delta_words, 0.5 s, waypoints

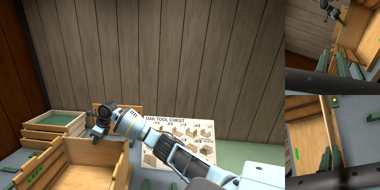R -249 417 481, -43 90 4, 9 0 100, 6. L -399 392 90, 19 -12 97, 10 99 10, 20. Base. Head -42 18. Camera 619, 0 32 95, 100 0 0

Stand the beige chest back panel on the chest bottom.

R left 1 down 1 tipaway 0 close 5 L right 0 B500500500 E501500
